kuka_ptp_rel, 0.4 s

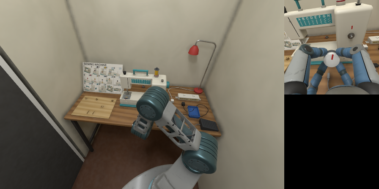R joints 73 -110 45 132 67 -22 -141, 576 -170 914, 83 -44 -34, -52 -42 -74, 37, tips 0 -28 157, 28 0 157, 0 29 157, -29 0 157. Torso joints 567. Base. Head -24 41. Camera 16 128 1547, 69 -31 -66, -41 -91 0

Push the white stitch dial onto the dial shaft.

PTP_REL {A1 13.20, A2 -6.40, A3 15.47, A4 -12.47, A5 13.66, A6 -6.08, A7 -1.80}
GRIP(22.8)
SET_ring({ring_x 0.1, ring_y 0.0, ring_z -0.9})
